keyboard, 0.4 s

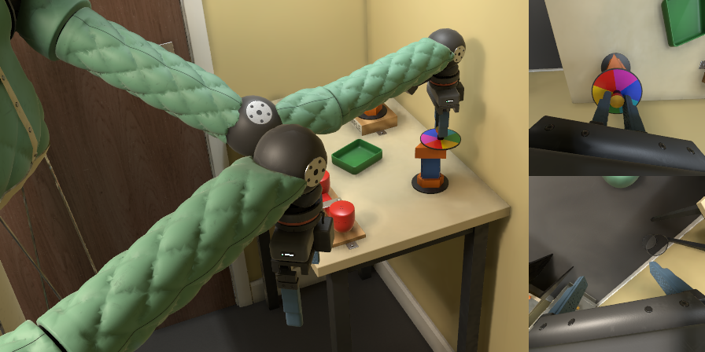R -22 686 707, 0 100 0, 24 0 97, 110. L 321 921 1439, -1 100 0, -6 0 100, 22. Base. Camera 1072, -6 57 82, 99 11 0

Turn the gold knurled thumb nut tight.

L> r1 e12 x22
